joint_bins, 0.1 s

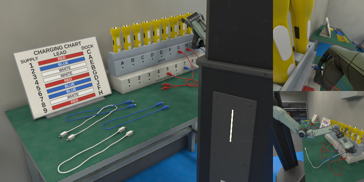R joints -53 39 68 -29 -75 79, 606 566 119, 13 38 -91, 95 -31 0, 0, tips 22 43 128, 24 70 130, 8 54 75, -14 52 67. Torso joints 632. Base. Camera -891 -285 599, 67 62 -40, 66 -75 -7

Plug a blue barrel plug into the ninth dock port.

128 129 127 127 128 129 0 128 130 127 128 126 127 128 128 128 128 128 128 128 128 128 128
